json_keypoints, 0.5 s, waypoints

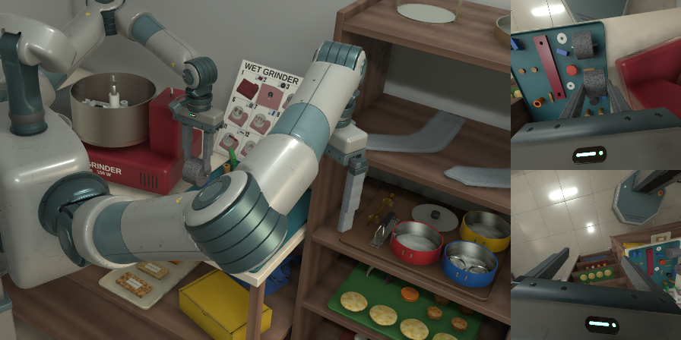R 401 -452 385, 0 0 -100, 0 100 0, 128. L 516 121 128, -1 0 -100, -38 92 1, 50. Base. Camera -260 -1080 1012, 54 66 -53, 80 -60 7
{"right": {"points": [401.1, -451.7, 505.2, 400.7, -525.5, 385.0, 400.8, -377.5, 385.3]}, "left": {"points": [516.7, 120.9, 247.7, 502.6, 153.4, 127.9, 529.3, 89.1, 127.5]}, "base": [0.0, 0.0, 0.000]}

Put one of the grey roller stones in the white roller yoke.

{"right": {"points": [400.7, -451.7, 505.3, 400.4, -525.5, 385.2, 400.5, -377.5, 385.5]}, "left": {"points": [506.4, 169.7, 451.9, 493.9, 193.9, 332.0, 518.9, 146.2, 331.8]}}
